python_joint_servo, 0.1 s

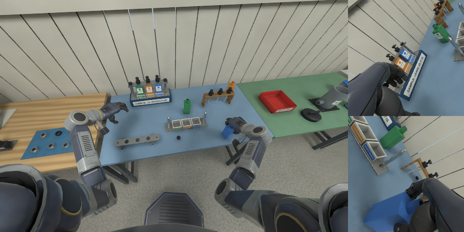R joints -1 18 38 75 31 -60 -83, 551 -339 112, 29 -17 -94, 84 51 17, 47, tips 15 14 124, 23 76 125, 7 76 125, -11 42 56, -22 42 51. L joints 43 18 -11 91 49 -75 -65, 527 328 225, 34 -3 -94, -80 52 -31, 70, tips 15 -5 124, 21 -89 126, 4 -90 125, -12 -90 122, -28 -92 108. Torso joints 745. Base. Camera 108 4 798, 60 3 -80, 5 -100 0
right.servo_j([-0.010, 0.313, 0.658, 1.314, 0.538, -1.040, -1.457])
right.gripper.move(0.047)
right.move_thumb(0.015, 0.014, 0.124)
right.move_index(0.023, 0.076, 0.125)
right.move_middle(0.007, 0.076, 0.125)
right.move_ring(-0.011, 0.042, 0.056)
right.move_little(-0.022, 0.042, 0.051)
left.servo_j([0.755, 0.317, -0.200, 1.582, 0.850, -1.301, -1.129])
left.gripper.move(0.070)
left.move_thumb(0.015, -0.005, 0.124)
left.move_index(0.021, -0.089, 0.126)
left.move_middle(0.004, -0.090, 0.125)
left.move_ring(-0.012, -0.090, 0.122)
left.move_little(-0.028, -0.092, 0.108)
torso.move(0.745)
base.move(0.000, 0.000, 0.000)

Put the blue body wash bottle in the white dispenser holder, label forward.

right.servo_j([-0.107, 0.256, 0.661, 1.375, 0.424, -0.897, -1.208])
right.gripper.move(0.032)
right.move_thumb(0.018, 0.048, 0.115)
right.move_index(0.022, 0.058, 0.121)
right.move_middle(0.006, 0.060, 0.120)
right.move_ring(-0.011, 0.043, 0.056)
right.move_little(-0.021, 0.041, 0.051)
left.move_thumb(0.015, -0.004, 0.124)
left.move_ring(-0.013, -0.090, 0.122)
left.move_little(-0.028, -0.092, 0.109)
